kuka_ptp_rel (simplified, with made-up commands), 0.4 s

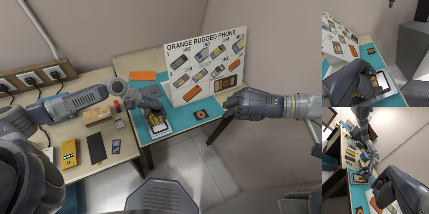R joints 92 69 -81 119 124 -67 -64, 350 -172 222, 23 40 -89, 11 90 43, 0, tips 21 44 80, 17 48 124, 6 43 74, -10 40 66, -22 39 60. L joints 52 65 -99 96 99 -54 -18, 393 53 50, -36 -22 -91, -49 87 -2, 23, tips 15 -20 124, 15 -74 126, 7 -44 74, -10 -40 66, -21 -40 59. Torso joints 555. Base. Head 6 56. Camera 103 7 604, 55 6 -83, 11 -99 0

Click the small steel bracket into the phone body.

R: PTP_REL {A1 -0.12, A2 0.18, A3 0.26, A4 -0.04, A5 0.19, A6 -0.04, A7 0.16}
L: PTP_REL {A1 4.04, A2 1.17, A3 2.72, A4 -6.71, A5 2.43, A6 0.13, A7 -0.48}
L: GRIP(21.1)
L: SET_thumb({thumb_x 0.1, thumb_y -0.4, thumb_z 0.1})
L: SET_index({index_x 0.1, index_y 0.8, index_z 0.0})
SET_torso({t1 -1.5})
